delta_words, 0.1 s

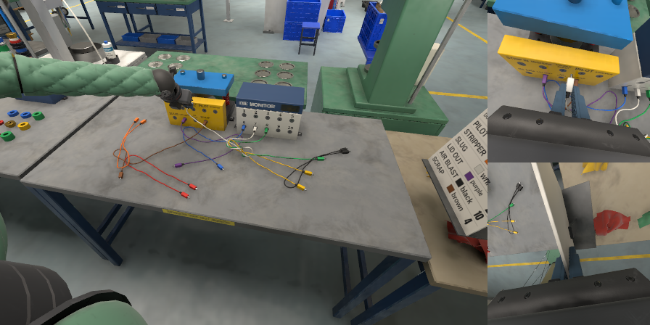R 687 291 429, -20 98 4, 96 20 -20, 4. L -232 505 842, 19 76 62, 96 -1 -28, 12. Base. Head 19 45. Camera 671, 0 71 71, 100 0 0

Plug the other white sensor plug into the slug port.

R up 3 tipaway 0 close 4 L left 53 down 36 away 15 ccw 2 close 5 B500500500
